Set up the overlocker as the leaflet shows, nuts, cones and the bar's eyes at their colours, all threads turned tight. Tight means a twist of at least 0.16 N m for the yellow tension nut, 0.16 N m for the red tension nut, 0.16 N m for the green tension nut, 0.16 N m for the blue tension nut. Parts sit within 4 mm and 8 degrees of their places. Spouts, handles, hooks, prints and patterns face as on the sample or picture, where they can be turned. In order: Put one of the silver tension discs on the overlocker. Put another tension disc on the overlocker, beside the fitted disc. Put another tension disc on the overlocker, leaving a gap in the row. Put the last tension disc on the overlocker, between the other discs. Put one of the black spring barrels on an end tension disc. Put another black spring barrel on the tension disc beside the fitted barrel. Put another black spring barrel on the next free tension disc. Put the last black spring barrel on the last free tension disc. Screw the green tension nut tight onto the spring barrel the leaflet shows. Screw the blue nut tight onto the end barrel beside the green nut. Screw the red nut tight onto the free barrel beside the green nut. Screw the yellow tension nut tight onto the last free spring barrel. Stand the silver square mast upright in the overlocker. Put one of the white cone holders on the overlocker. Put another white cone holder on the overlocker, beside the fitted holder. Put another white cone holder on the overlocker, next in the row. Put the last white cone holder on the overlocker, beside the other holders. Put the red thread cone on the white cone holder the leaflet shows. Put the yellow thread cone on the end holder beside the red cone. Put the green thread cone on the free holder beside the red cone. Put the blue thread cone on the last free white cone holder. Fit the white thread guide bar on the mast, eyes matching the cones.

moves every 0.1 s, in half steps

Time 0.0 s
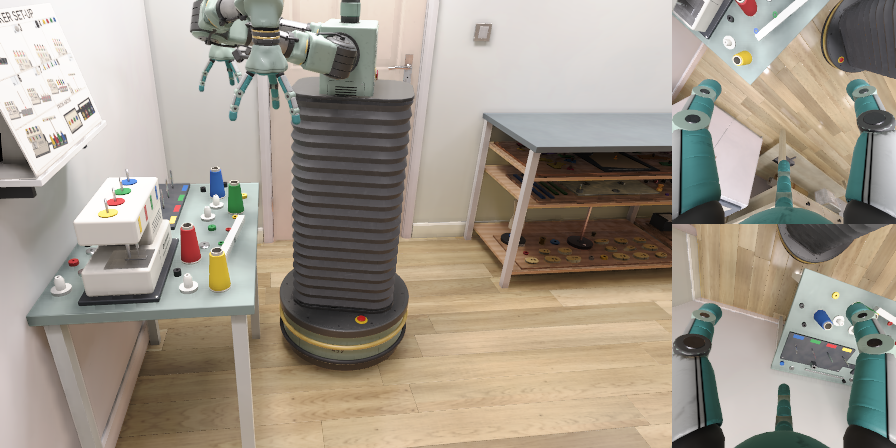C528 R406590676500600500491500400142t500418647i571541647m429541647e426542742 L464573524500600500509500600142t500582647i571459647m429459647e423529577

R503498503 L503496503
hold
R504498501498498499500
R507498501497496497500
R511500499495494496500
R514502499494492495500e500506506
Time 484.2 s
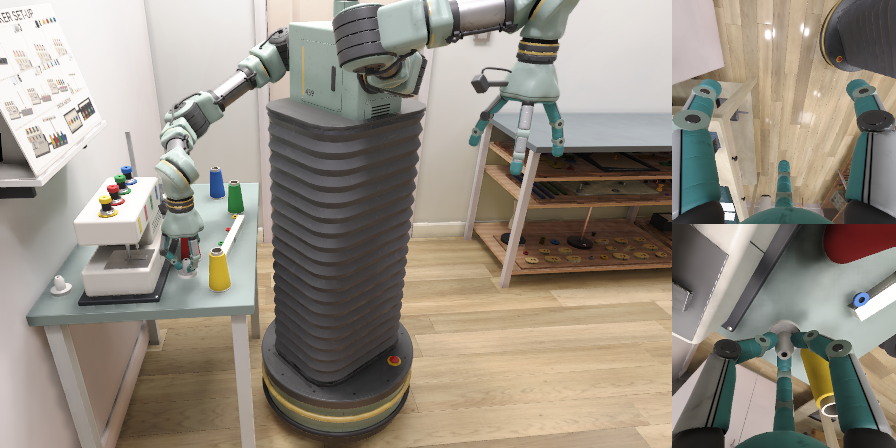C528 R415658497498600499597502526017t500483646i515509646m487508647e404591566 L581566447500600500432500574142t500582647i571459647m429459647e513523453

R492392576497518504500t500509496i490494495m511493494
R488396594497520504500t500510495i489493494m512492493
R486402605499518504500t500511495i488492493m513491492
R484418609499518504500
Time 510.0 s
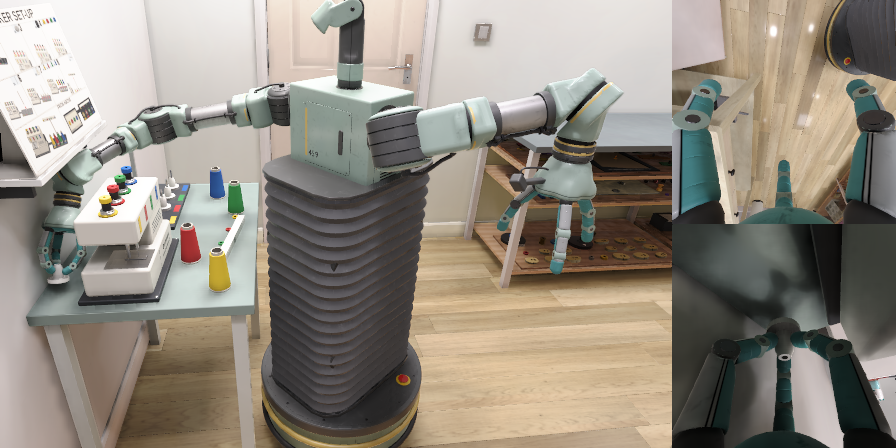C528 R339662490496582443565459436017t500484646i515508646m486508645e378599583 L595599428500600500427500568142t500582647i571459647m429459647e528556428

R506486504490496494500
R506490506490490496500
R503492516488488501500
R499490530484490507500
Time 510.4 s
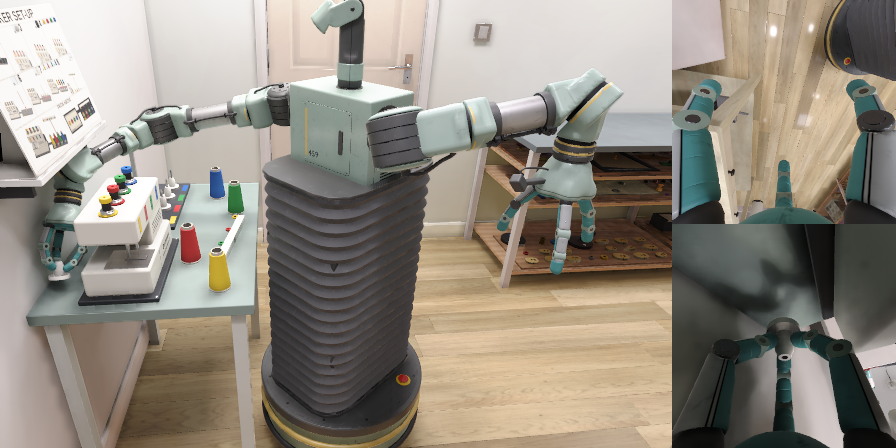C528 R340660491500578438566453441017t500484646i515508646m486508645e379601586 L595599428500600500427500568142t500582647i571459647m429459647e528556428

R498486542483492513500
R496486548481496515500
R496486548481498515500i488492493m510494495
R494490546483498515500
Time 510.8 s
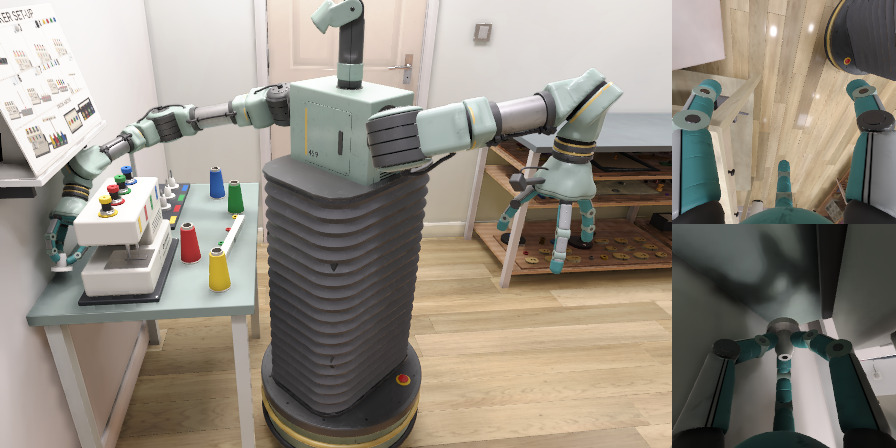C528 R339658498497571430571453448017t500484646i515508646m486508645e379602597 L595599428500600500427500568142t500582647i571459647m429459647e528556428

R496490544483500515500
R494492544485500513500
R494490544485502513500t500506498i492495496m506496498
R494490544487502511500
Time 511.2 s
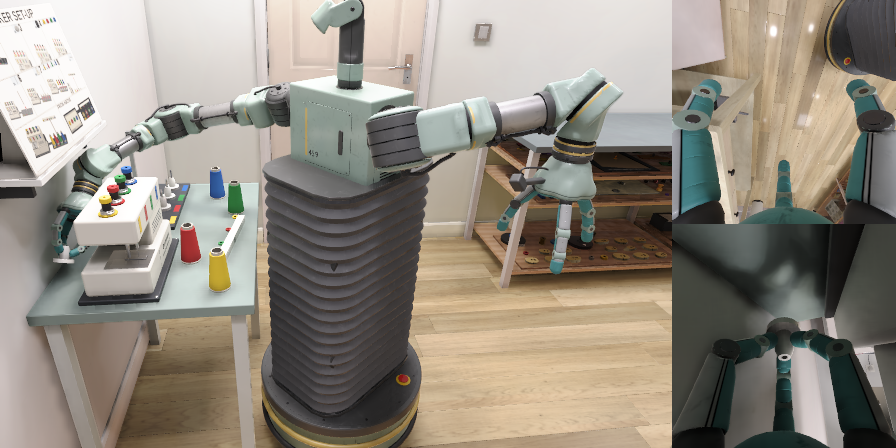C528 R338657504491564424575454453017t500483646i515508646m486508645e381604607 L595599428500600500427500568142t500582647i571459647m429459647e528556428

R496490544487502511500
R494490546487502511500t500507497m507496497
R494492550487504511500
R495490556488504509500
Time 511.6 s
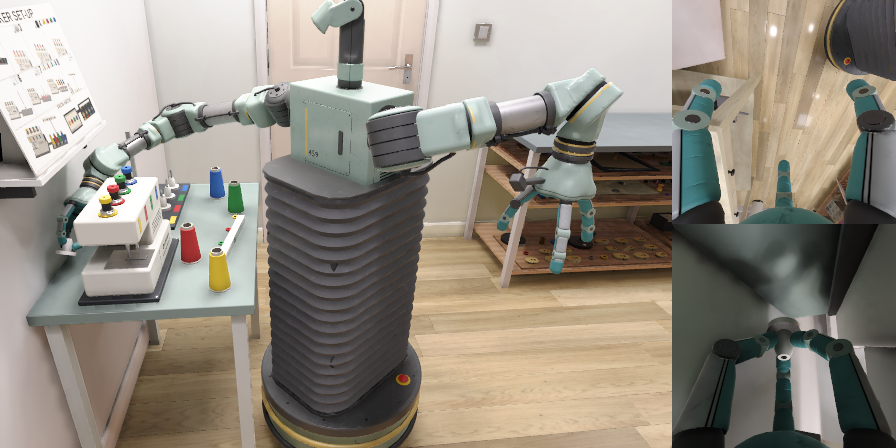C528 R336656512486558420577455455018t500483646i515508646m485508646e384604615 L595599428500600500427500568142t500582647i571459647m429459647e528556428

R495490560492506506500
R495490564496506502500
R495490566502506498500
R497488570508506492500
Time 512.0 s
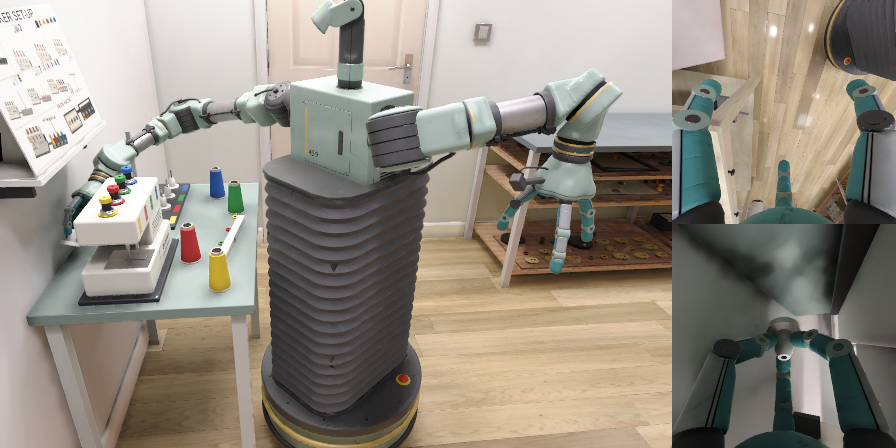C528 R335655522482555418577456454018t500483646i515508646m485508646e387603624 L595599428500600500427500568142t500582647i571459647m429459647e528556428

R500486574515504485500
R504484580523502479500
R506480580529500477500
R508478574529496479500
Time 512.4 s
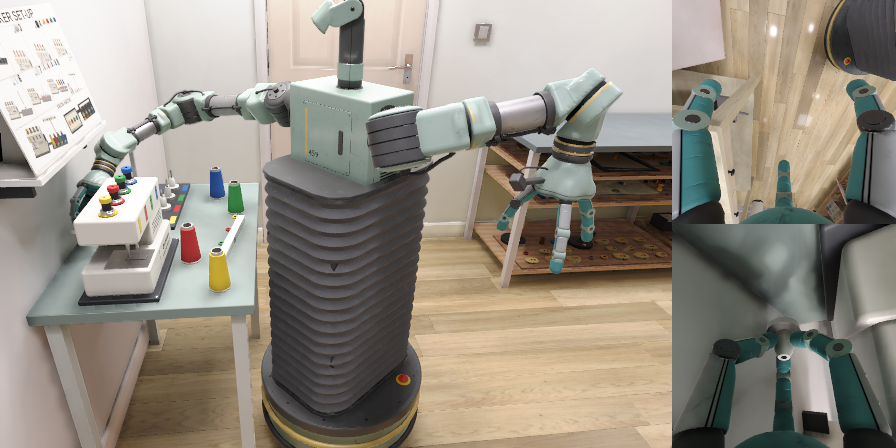C528 R335653534487565425571454447018t500483646i515508646m485508646e389597630 L595599428500600500427500568142t500582647i571459647m429459647e528556428

R509480566525494483500
R511482556521490485500
R513482551519490487500
R514480549519488487500
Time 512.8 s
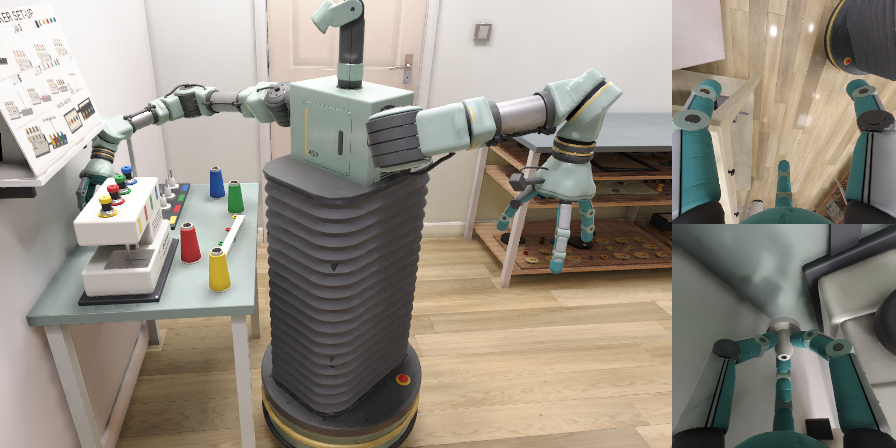C528 R337651545497575434569454444018t500483646i515508646m485508646e389593632 L595599428500600500427500568142t500582647i571459647m429459647e528556428

R517478555519488487500
R521474563519486483500
R528472573521486481500
R548472574520488491500
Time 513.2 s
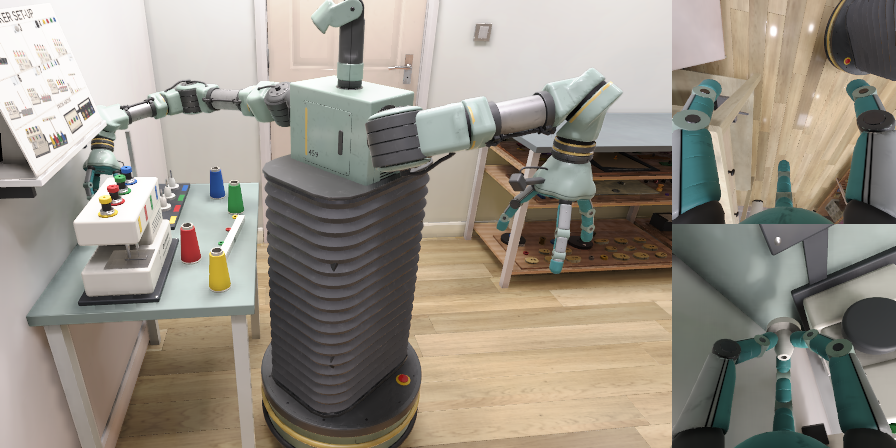C528 R340647555508582443569454444018t500483646i515508646m485508646e390590633 L595599428500600500427500568142t500582647i571459647m429459647e528556428

R572474573518492503500
R600474577517494517500
R618476582517492523500e581434604
R622484584517490523500e587438596
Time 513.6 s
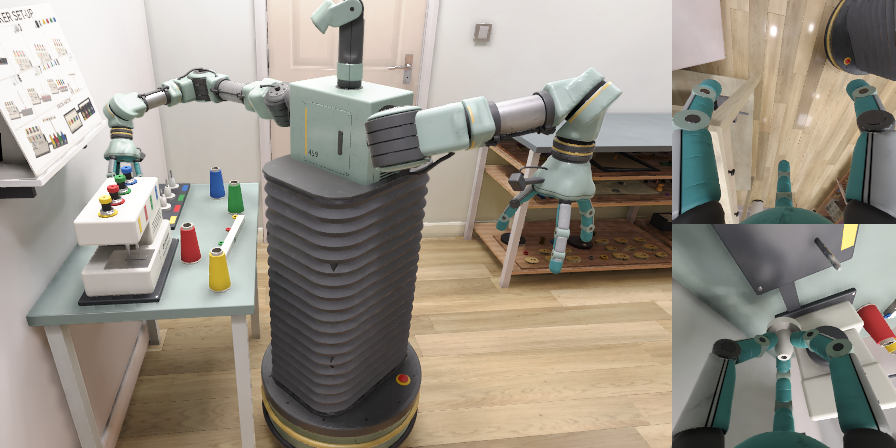C528 R354644568505588452574464443018t500483646i515508646m485508646e399582646 L595599428500600500427500568142t500582647i571459647m429459647e528556428

R612494575515490521500t500508496i491495496m508495496
R581508552511492513500t500510495i490494495m509494495
R547518530506496508500t500508496i491495496m508495496
R521516513t500507497i492495496m507496497
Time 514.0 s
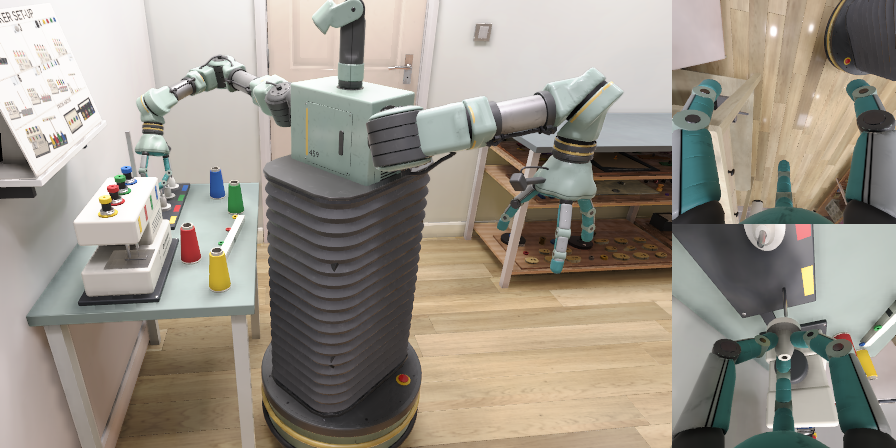C528 R368645578498591459579476444017t500484646i515508646m485508646e410574657 L595599428500600500426500568142t500582647i571459647m429459647e527556428

hold
hold
hold
hold
R502498500504500500500
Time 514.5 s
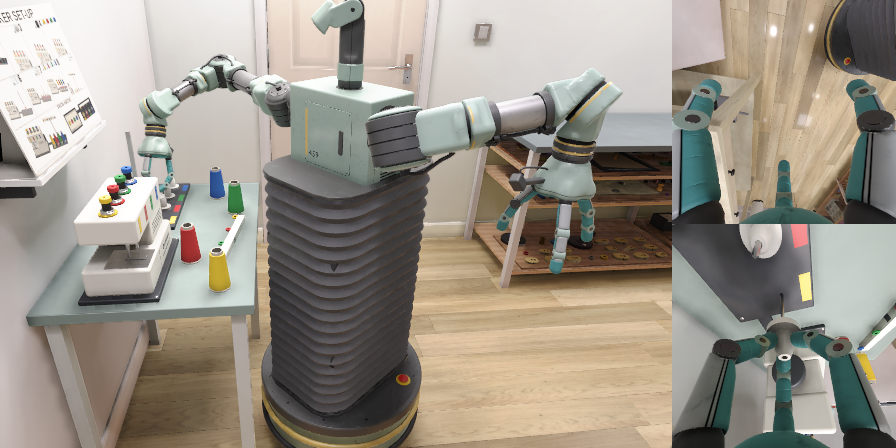C528 R369646578498591459579476444017t500484646i515508646m485508646e410574657 L595599428500600500427500568142t500582647i571459647m429459647e527556428

R502500500508500500500
R502504500512500501500
R502504502512500501500
R502506502512500501500
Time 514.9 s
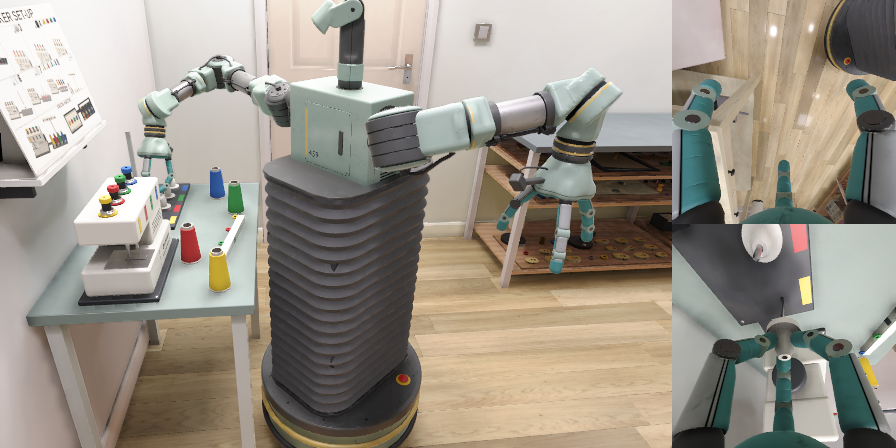C528 R369647579498593464579480443017t500484646i515508646m485508646e409575656 L595599428500600500427500568142t500582647i571459647m429459647e527556428

R502506502
R502510500
R502512500
R502514500
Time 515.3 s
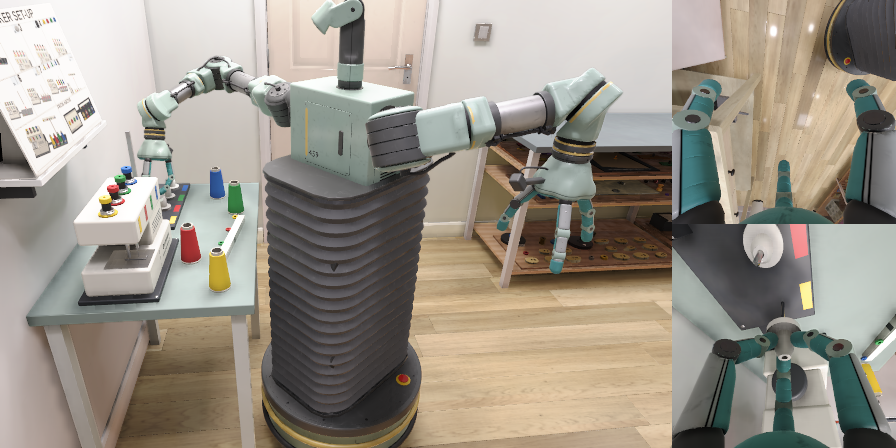C528 R369649579498594467579482442017t500484646i515508646m485508646e408575655 L595599428500600500427500568142t500582647i571459647m429459647e527556428

R502496502
R502496502i492493496m508495496
hold
Rt500508496i491494495
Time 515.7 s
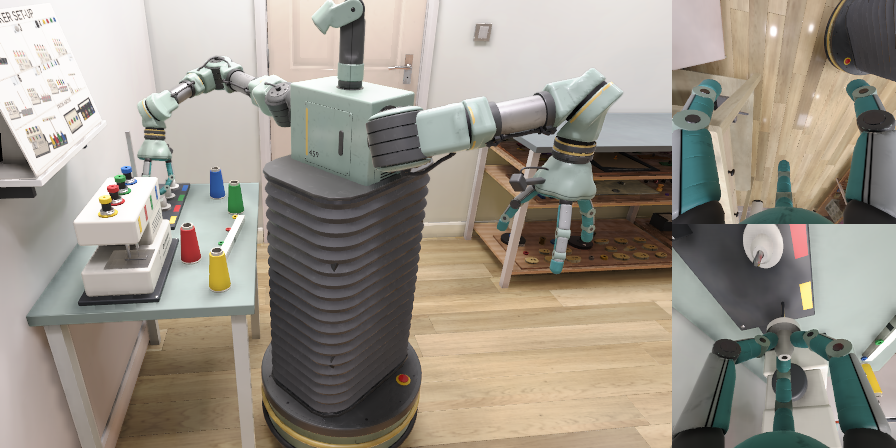C528 R369648579498594467579482442017t500484646i515508646m485508646e408575655 L595599428500600500427500568142t500582647i571459647m429459647e527556428

hold
hold
Rt500507497i492495496m506496497
R502496500
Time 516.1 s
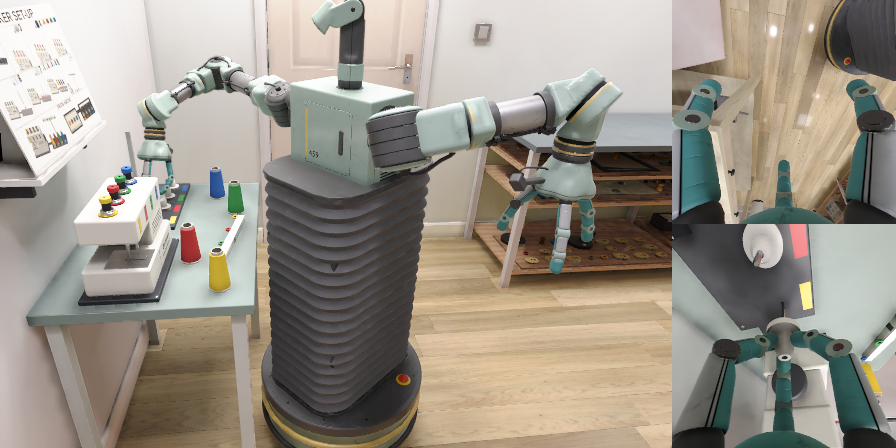C528 R369648579498594467579482442017t500484646i515508646m485508646e408575655 L595599428500600500427500568142t500582647i571459647m429459647e527556428

R502492500
R502490500m507496497
R502490500
R502496500
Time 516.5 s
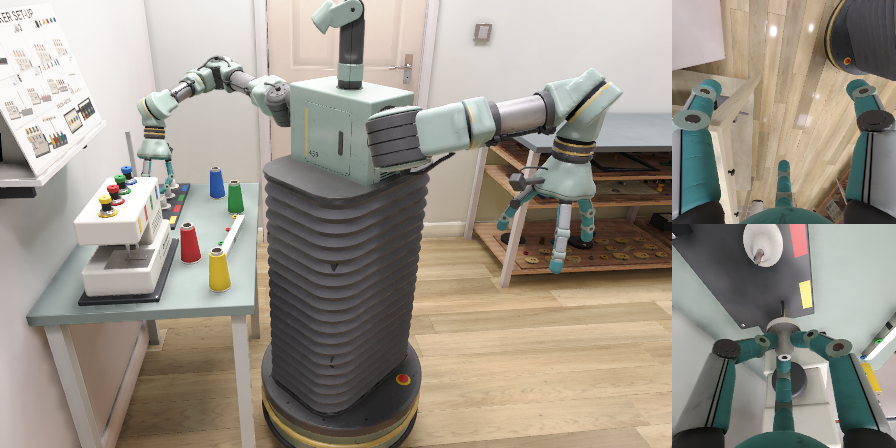C528 R369648579498594467579481442017t500484646i515508646m485508646e408575655 L595599428500600500427500568142t500582647i571459647m429459647e527556428

R502504500
R502510502
R502512502
R502512502
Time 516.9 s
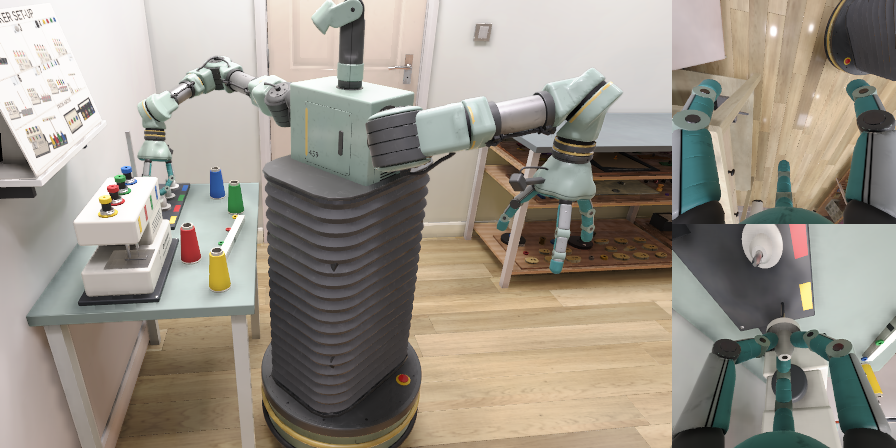C528 R369649579498594467579481442017t500484646i515508646m485508646e408575655 L595599428500600500427500568142t500582647i571459647m429459647e527556428

R502512502
R502510502
hold
hold
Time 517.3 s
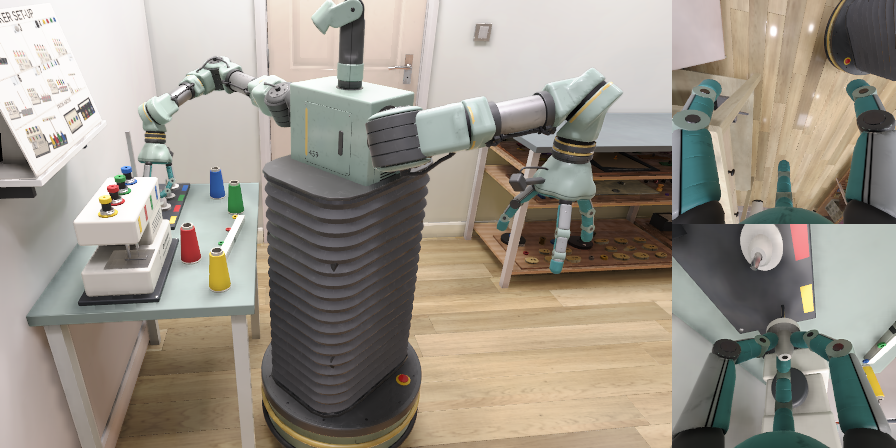C528 R369651579498594467579481442017t500484646i515508646m485508646e407575655 L595599428500600500427500568142t500582647i571459647m429459647e528556428

hold
R502510502
R502524500
R502540500
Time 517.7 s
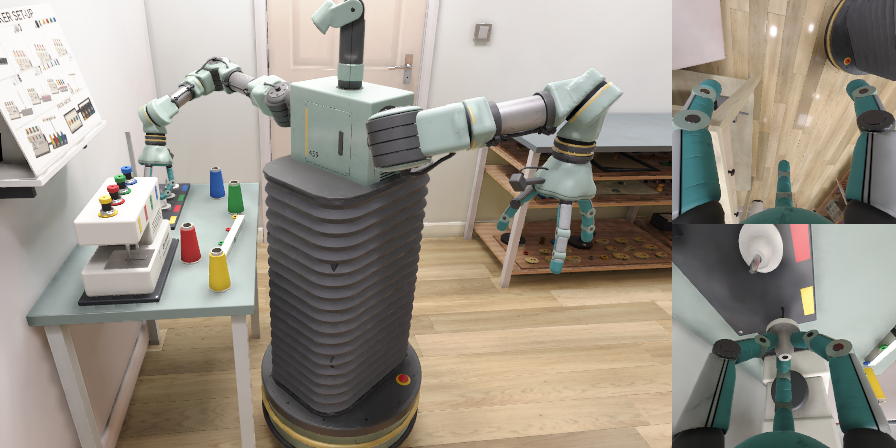C528 R369653578498594467579481442017t500484646i515508646m485508646e407576654 L595599428500600500427500568142t500582647i571459647m429459647e528556428

R502548502t500508496i491493495m509495496
R504552502t500509496i490492494m511494495
R504548504t500510495i489492494m512494494
R504538504
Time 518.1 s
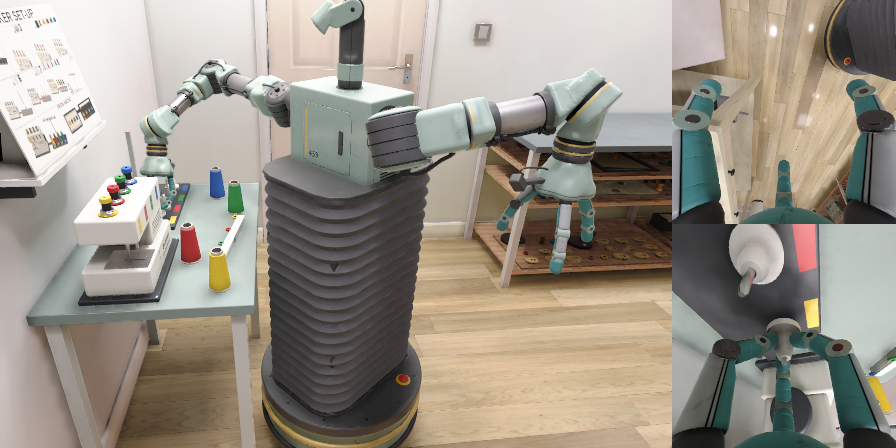C528 R369662578498594467579481442017t500484646i514508645m484508646e405578653 L595599428500600500427500568142t500582647i571459647m429459647e528556428

R504528504
R504518502m513494493
R504510502
hold
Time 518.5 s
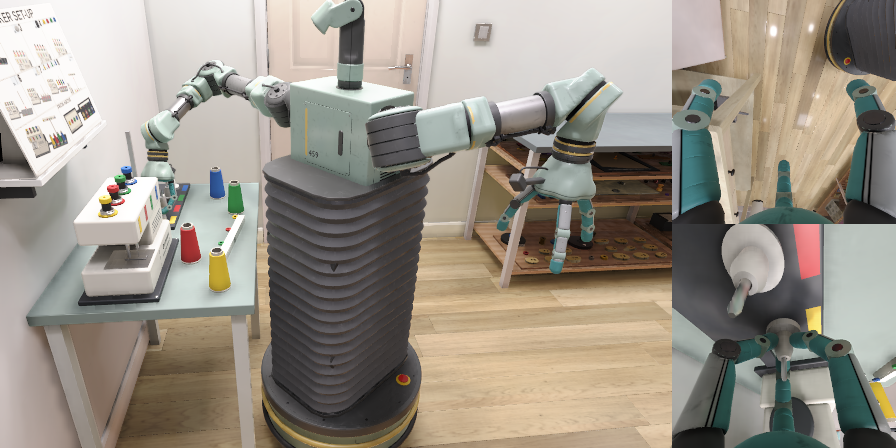C528 R369665578498594467579481442017t500484645i514508645m484507646e404579652 L595599428500600500427500568142t500582647i571459647m429459647e528556428

hold
hold
R502496500
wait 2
Ri490492495m514495494
hold
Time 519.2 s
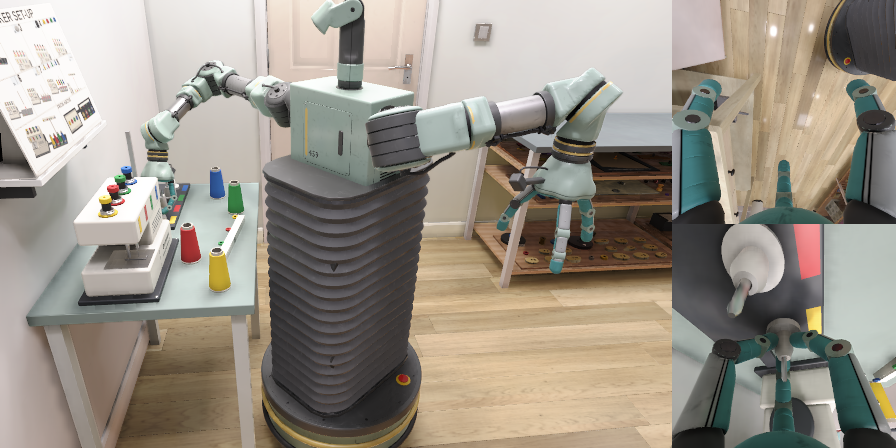C528 R369665578498594467579482442017t500484645i515508646m485508646e404579652 L595599428500600500427500568142t500582647i571459647m429459647e528556428

hold
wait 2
Rt500509496i490493494m512495494
Rt500504498i495497497m506498497
Rt500499500i500500501m500500501
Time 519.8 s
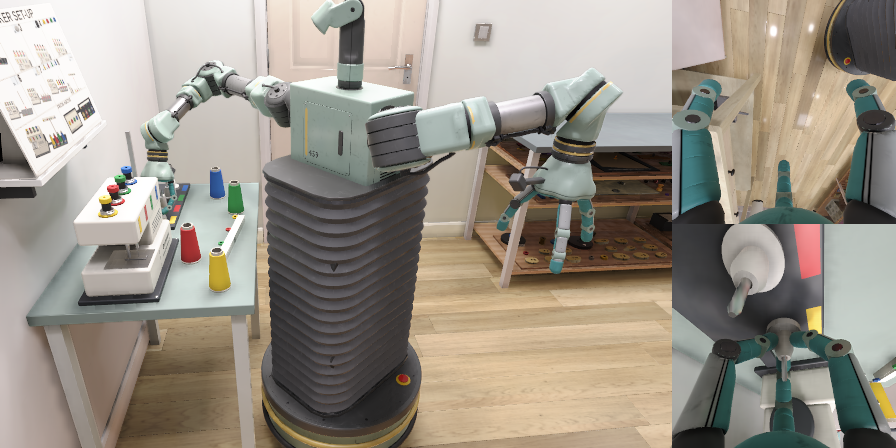C528 R369665578498594467579482442017t500484646i515508646m485508646e404579652 L595599428500600500427500568142t500582647i571459647m429459647e528556428

Rt500498500i501501500m499501500
Rt500498500i503501500m498501500
Rt500497499i503502499m497502499
Rt500498500
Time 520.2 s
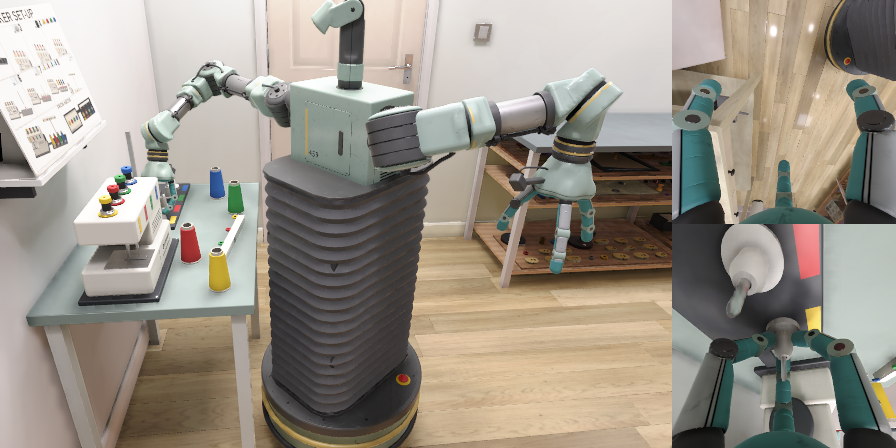C528 R369665578498594467579481442023t500481646i517509646m482509647e404579652 L595599428500600500427500568142t500582647i571459647m429459647e528556428

Rt500498500i502501500
Rt500498501i502501501m499502501
Ri501501501
Rt500498501
Ri501501500
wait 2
R502480502t500495500i504503500m496502499
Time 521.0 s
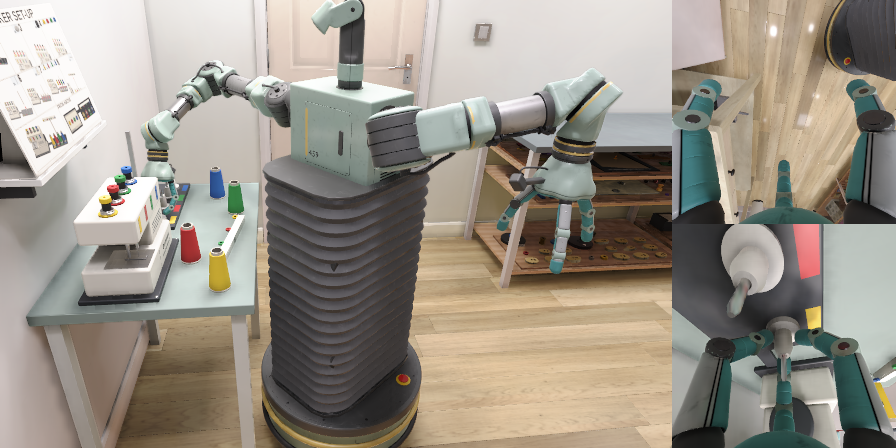C528 R369665578498594467579482442029t500477647i520511646m480512647e404579652 L595599428500600500427500568142t500582647i571459647m429459647e527556428

R502460504t500488500i510506500m489506499
R502436504
R504424502t500492500
R510420496500498500500
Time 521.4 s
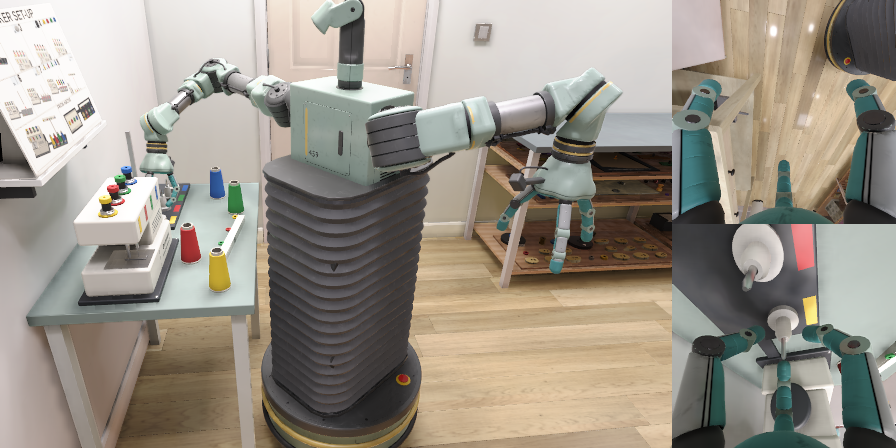C528 R369657579498594467579482442051t500466647i529517646m471517646e406576654 L595599428500600500427500568142t500582647i571459647m429459647e527556428

R517424489502496500500
R541426472506492502500
R564426457508488504500
R587428444510484504500
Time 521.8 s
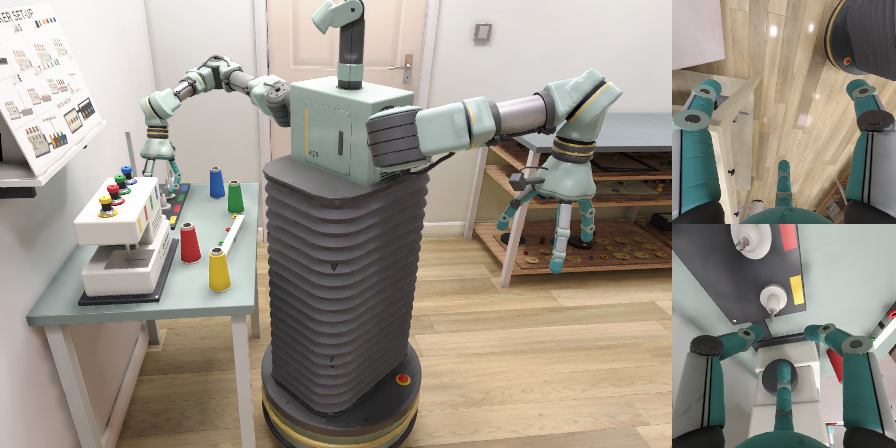C528 R374645575498595470581484444054t500465647i530517646m469518646e407574654 L595599428500600500427500568142t500582647i571459647m429459647e527556428

R599436437510482502500
R599448431512482499500
R594462423516482495500
R586478410522484491500
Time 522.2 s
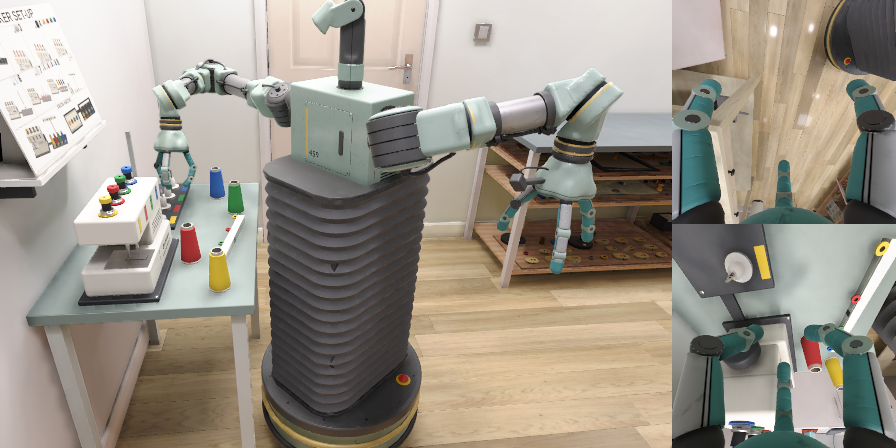C528 R390636564501597476587488452054t500465647i530517646m469518646e400579648 L595599428500600500427500568142t500582647i571459647m429459647e527556428

R581492398526486491500e390592333
R575504394526486495500
R569512397524484503500
R557518399518480507500
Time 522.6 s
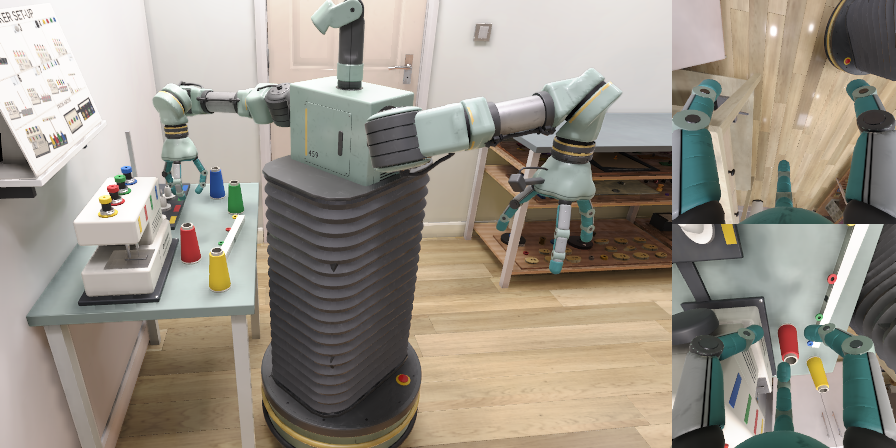C528 R403636548506599490590490458054t500465647i530517646m469518646e384592620 L595599428500600500427500568142t500582647i571459647m429459647e527556428

R543522404514474509500
R526528411510470510500
R510532421508470508500
R501532444504476506500
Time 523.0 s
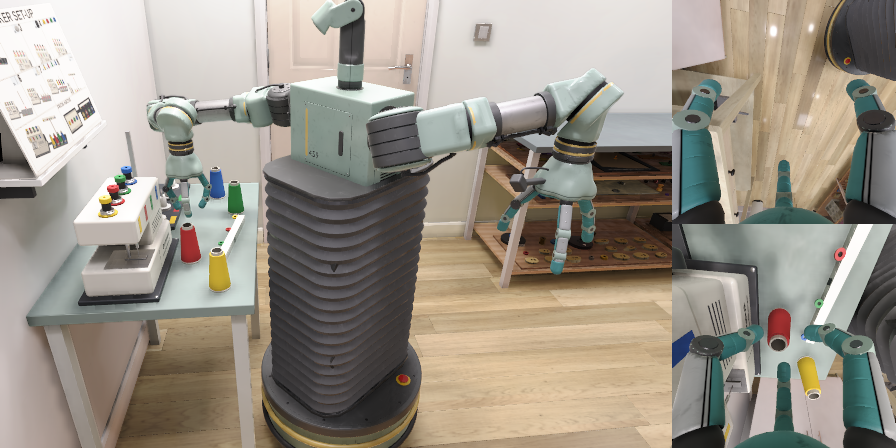C528 R408641533502600499596498472054t500465647i530517646m469518646e378597596 L595599428500600500427500568142t500582647i571459647m429459647e528556428

R498528466502484504500
R499520488
R502510498500498500500
hold
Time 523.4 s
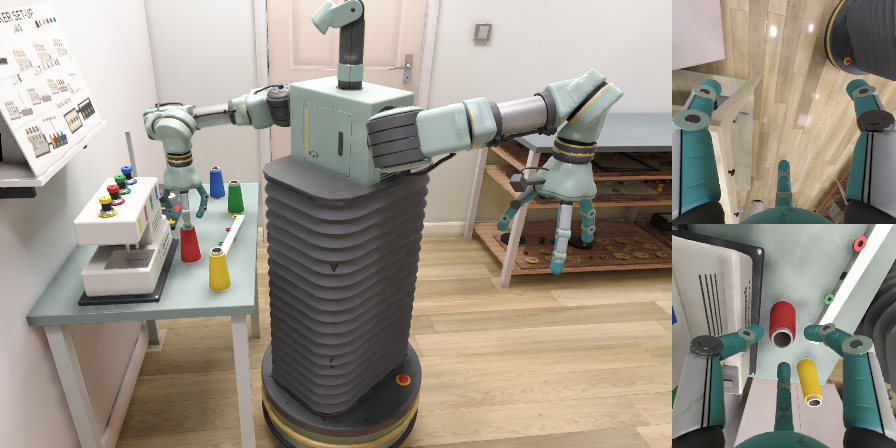C528 R408645528500600500598500479054t500465647i530517646m469518646e378600591 L595599428500600500427500568142t500582647i571459647m429459647e528556428

hold
hold
R498510500
R498524500
R496540502
